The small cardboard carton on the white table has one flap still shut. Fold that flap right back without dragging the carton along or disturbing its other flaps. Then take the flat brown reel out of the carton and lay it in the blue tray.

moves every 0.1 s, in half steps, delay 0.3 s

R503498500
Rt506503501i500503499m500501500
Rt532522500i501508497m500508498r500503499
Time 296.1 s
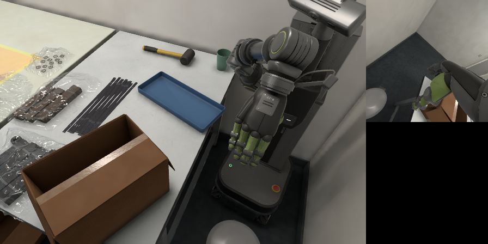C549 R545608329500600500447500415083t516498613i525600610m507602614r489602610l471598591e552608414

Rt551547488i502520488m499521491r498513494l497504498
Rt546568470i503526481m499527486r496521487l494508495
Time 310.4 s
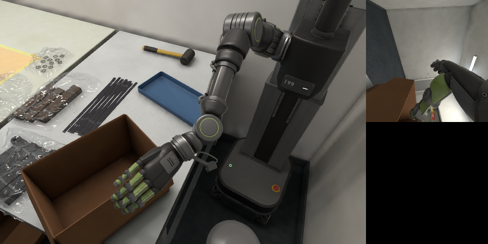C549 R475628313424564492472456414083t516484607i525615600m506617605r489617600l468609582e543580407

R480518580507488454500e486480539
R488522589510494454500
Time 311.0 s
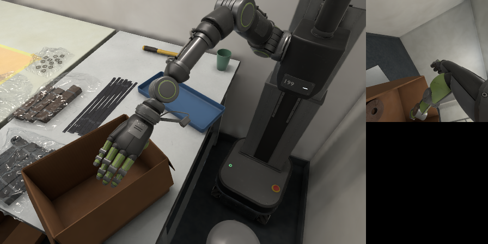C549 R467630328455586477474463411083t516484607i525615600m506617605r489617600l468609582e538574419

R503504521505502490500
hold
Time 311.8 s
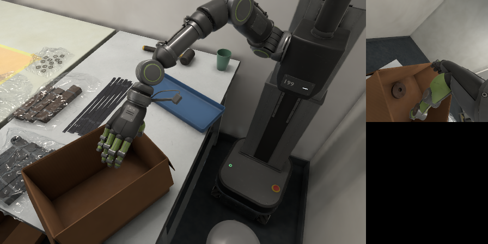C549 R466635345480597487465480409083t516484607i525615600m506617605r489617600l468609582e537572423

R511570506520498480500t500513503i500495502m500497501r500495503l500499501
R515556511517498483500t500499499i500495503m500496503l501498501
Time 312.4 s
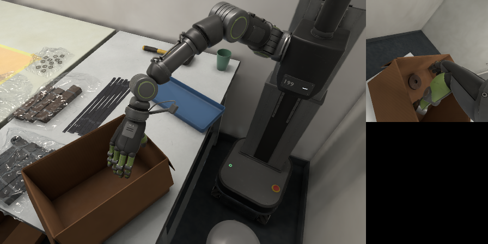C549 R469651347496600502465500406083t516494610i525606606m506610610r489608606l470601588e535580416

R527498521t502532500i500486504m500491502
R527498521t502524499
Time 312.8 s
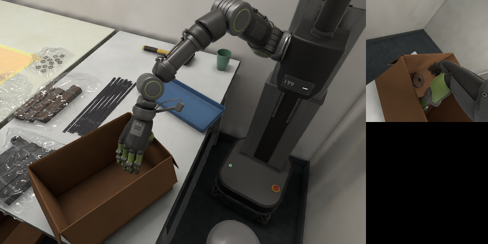C549 R474652351497600503465502406078t515508613i525599609m506604612r488606608l470600589e537576419

R530498522t501458497i500513497
R530498522t501458494
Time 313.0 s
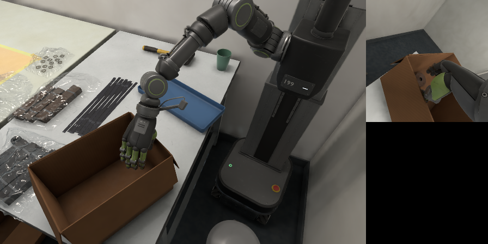C549 R476652353497600503465502406054t516525612i525591611m506599614r488605608l470600589e538574421

R527496521t502473492
R526496520t501486495
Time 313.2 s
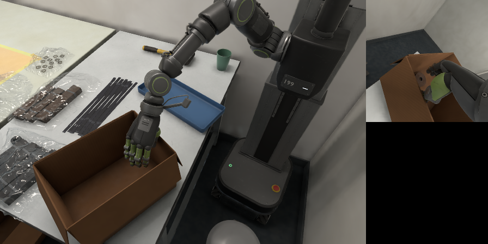C549 R479653355497600503465502406071t515512614i525596610m506602613r488605608l470600589e539572422

R522498515t501494497
R516498509t501498498
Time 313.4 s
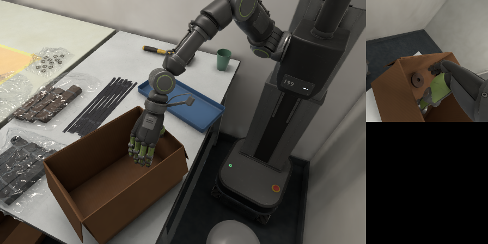C549 R482653357497600503465502406083t516488610i525603608m506605613r488605608l470600589e540569425

Rt501500499
Rt501503500
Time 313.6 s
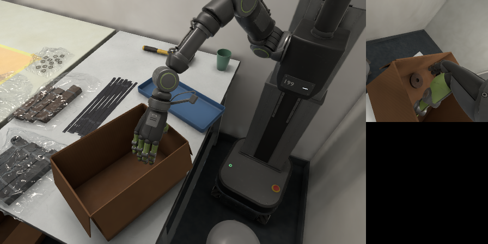C549 R484652359496600503465502406083t516484609i525603608m506605613r488605608l470600589e541567427

Rt501504501
Rt500509503
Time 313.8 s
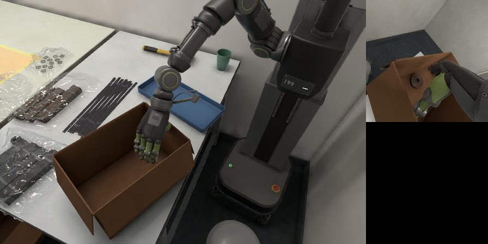C549 R485653360497600503465502406083t516482608i525603608m506605613r488605608l470600589e541567428

Rt499509503
hold
R500498500
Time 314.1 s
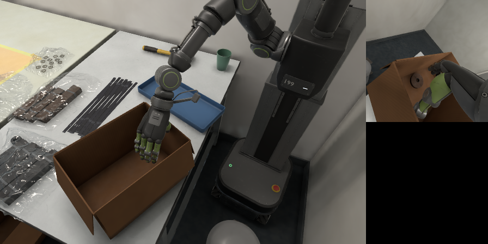C549 R485653360497600503465502406083t517485608i525603608m506605613r488605608l470600589e541566428

Rt500502501
hold
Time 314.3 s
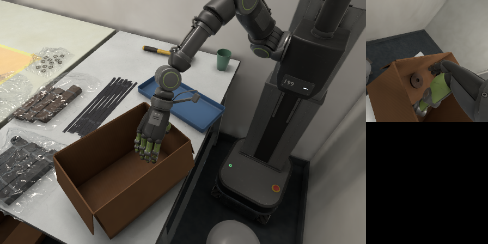C549 R485653360497600503465502406083t517491610i525603608m506605613r488605608l470600589e542566428

hold
R487516488
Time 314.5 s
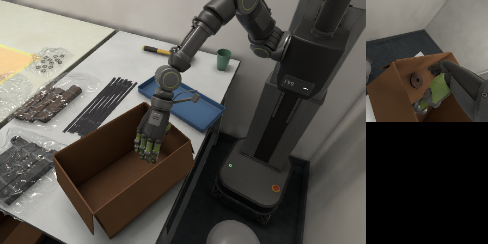C549 R485652360497600503465502406083t516493611i525603608m506605613r488605608l470600589e541566428

R470536473
R454556461500498500500
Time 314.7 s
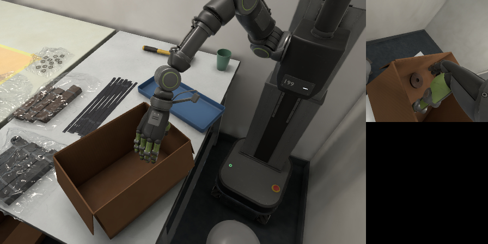C549 R485653360497600503465502406083t516494611i525603608m506605613r488605608l470600589e541567428

R447564453
R452570452500498503500
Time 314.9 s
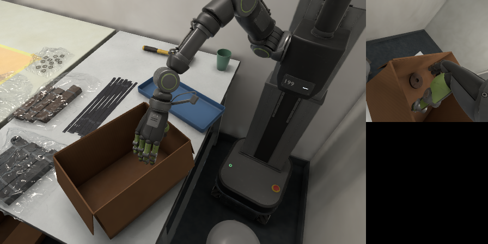C549 R483655358497600503465502406083t516494612i525603608m506605613r488605608l470600589e540568427

R460574452
R473572457
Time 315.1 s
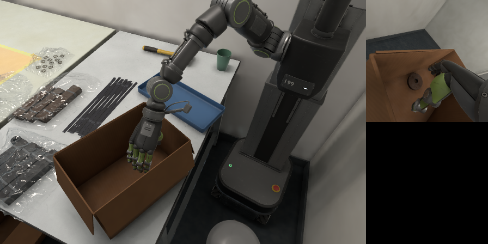C549 R479659355497600503465502406083t516494612i525603608m506605613r488605608l470600589e536574423

R485564462
R494548473
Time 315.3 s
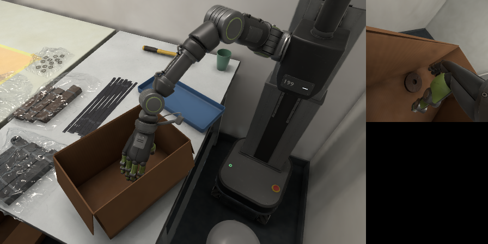C549 R473668349497600504466503406083t516494612i525603608m506605613r488605608l470600589e532583418

R499530484
R502512493
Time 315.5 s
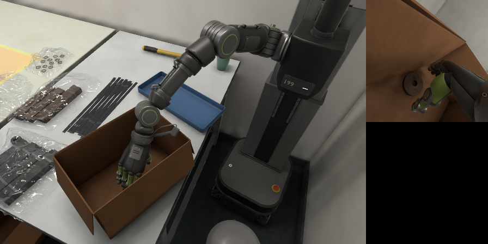C549 R470676345496600504466503406083t516494612i525603608m506605613r488605608l470600589e530592413

hold
hold
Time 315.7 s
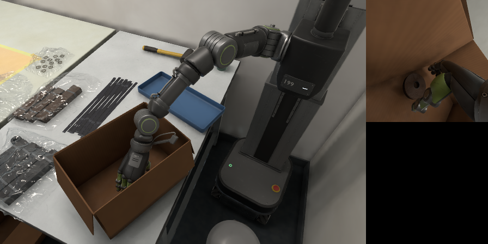C549 R470680342496600504466502406083t516494612i525603608m506605613r488605608l470600589e530599411

R503498500
hold
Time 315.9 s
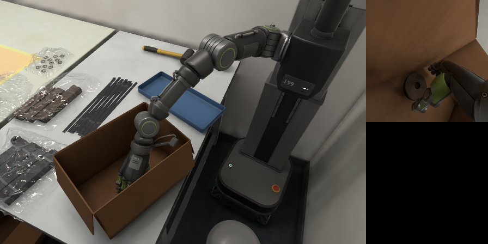C549 R470681342496600504466502406083t516494612i525603608m506605613r488605608l470600589e529601410

R503506500501498501500
R506522497
R507534496
R504536496
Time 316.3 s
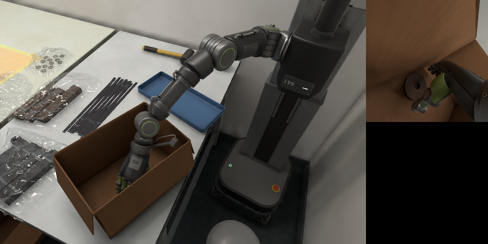C549 R470681341496600503466502406083t516494612i525603608m506605613r488605608l470600589e530601410

R504532499
R503528500500500503500
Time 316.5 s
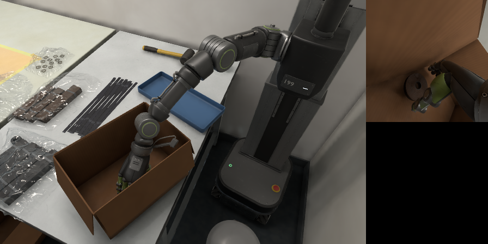C549 R470684341495600504467502406083t516494612i525603608m506605613r488605608l470600589e529603410

R503520500t500505502i500495503m500495502r500494503l501496503
R503510500t500511502i500490504m500489502r500489503l501492505
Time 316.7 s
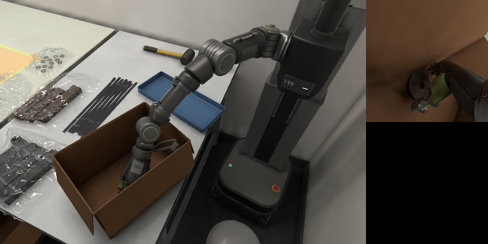C549 R470688341495600504467502406083t516494612i525603608m506605613r488605608l470600589e529606409

R503504500t500511501i500489503m500489501r500488503l501492505
R501500501t500509500i500490502m500490500r500491501l501493504
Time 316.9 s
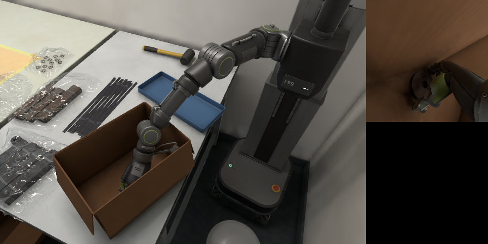C549 R470691341495600504467502406083t516494612i525603608m506605613r488605608l470600589e529608409

Rt500501499i500494501m500488500r500491500l501493503
Rt500497499i500507498m500498500r500501500l500499500
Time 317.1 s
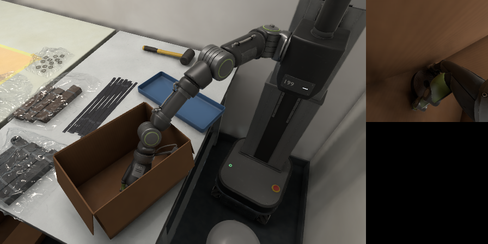C549 R470692341494600504467502406083t516497613i525601609m506603613r488603609l470599590e529609409

Rt500510501i500503500m500498501
Rt501524501i500497501m500496501l500503499
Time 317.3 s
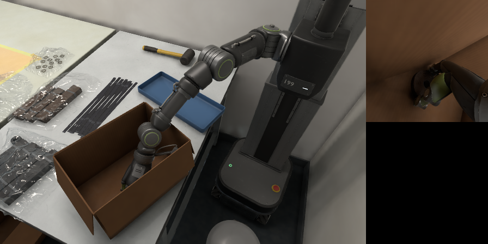C549 R470693341494600504467502406075t516503613i525593611m506595614r488593612l471592594e529610409

Rt501528500i500491502m500494501
Rt501527499i500490502m500486500r500499500
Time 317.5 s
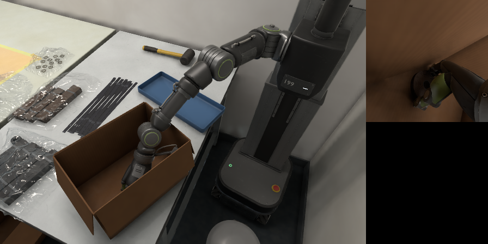C549 R470692341494600504467502406075t516501612i525593612m506593614r488589612l472589595e529610409

Rt501527498i499486502m500483499r500493500l500495502
hold
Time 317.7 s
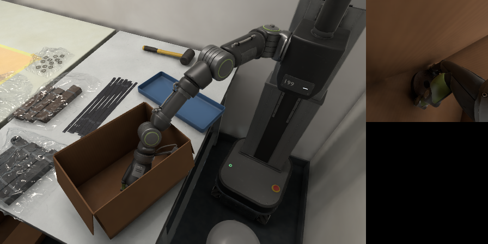C549 R470692341494600504467502406074t516505613i525595611m506595614r488594612l471591594e529610409

hold
R501488501t502528498i500488502
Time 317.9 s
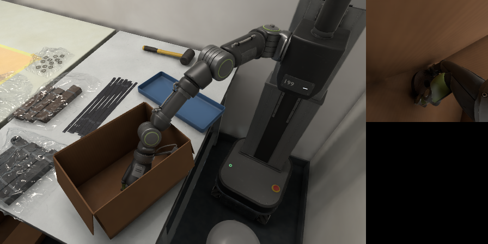C549 R470692341494600504467502406072t516507614i525595611m506596614r488594612l471592594e529610409

R501474501
R500456503
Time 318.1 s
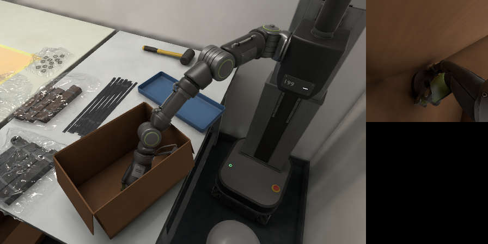C549 R470692341494600504467502406072t516506614i525593612m506594614r488588612l471588595e529610409

R500448503
R500448503
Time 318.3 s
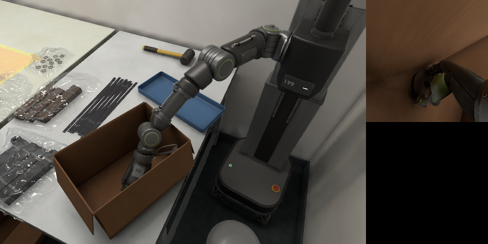C549 R470692341494600504467502406071t516506614i525593612m506594614r488587611l471587596e529609409

R500456503
R501472501t503529498i499489502m500486500
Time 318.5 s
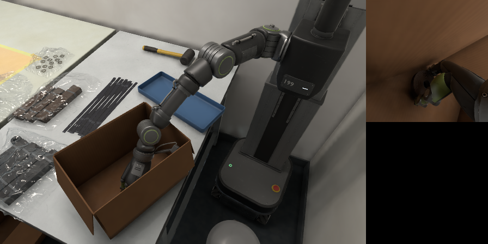C549 R470689341494600504467502406072t516506614i525593612m506594614r488587611l471587596e529606409

R501488501
hold
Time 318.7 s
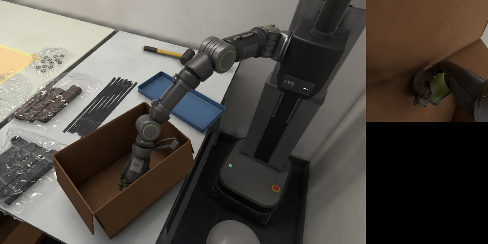C549 R470683341494600504467502406072t516506614i525593612m506594614r488587611l471587596e529602410

hold
hold
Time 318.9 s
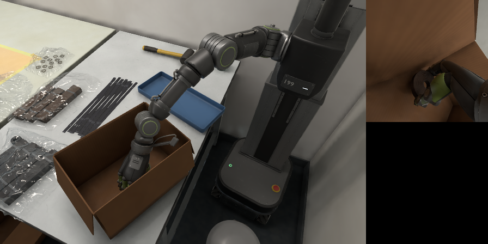C549 R469680341494600504467502406072t516506614i525593612m506594614r488587611l471587596e530600410

R504474513e503476503
R501450526500498500500e505452514
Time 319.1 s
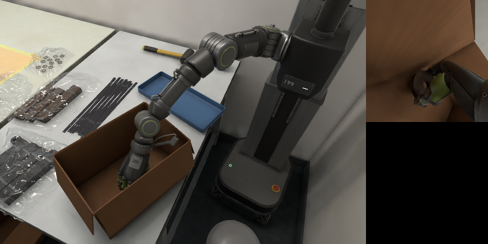C549 R469680341494600504467502406072t516505614i525593612m506594614r488587611l471587596e530600410

R501420540
R500406551500498500500
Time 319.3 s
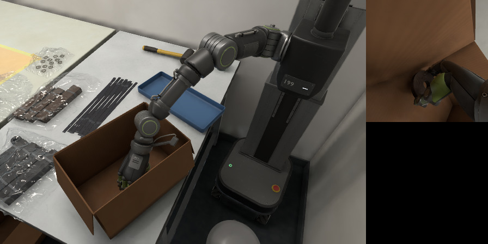C549 R469680342494600504467502406072t516505614i525593612m506594614r488587611l471587596e530600410

R500396557500496500500
R500394557500496500500
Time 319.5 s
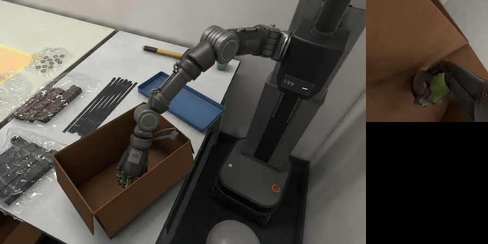C549 R469674345494600504468502405072t516505614i525593612m506594614r488587611l471587596e530595412

R500394557
R501396561500498500500
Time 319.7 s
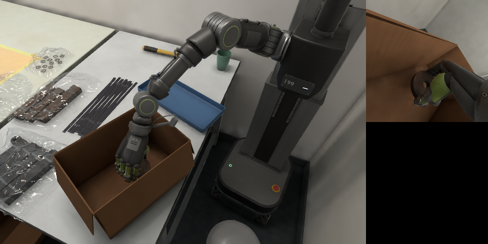C549 R469664350494600503468501405072t516505614i525593612m506594614r488587611l471587596e531587416

R502406571501500501500
R503414581501504501500
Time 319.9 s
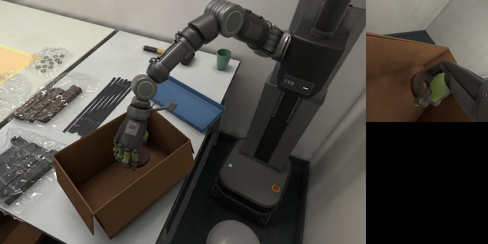C549 R469654356494600503470501405072t516505614i525593612m506594614r488587611l471587596e532580421

R503432594501508499500t504529498
R504448604501514499500e537460556
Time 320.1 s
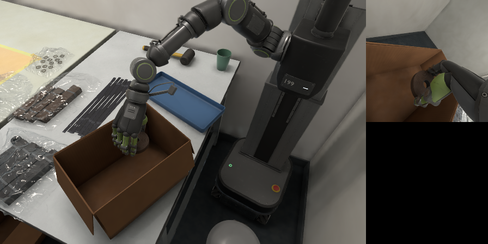C549 R468644362494600503470501405072t516505614i525593612m506594614r488587611l471587596e535573426

R504468612501518499500e538464555
R505482616501520499500e538468552
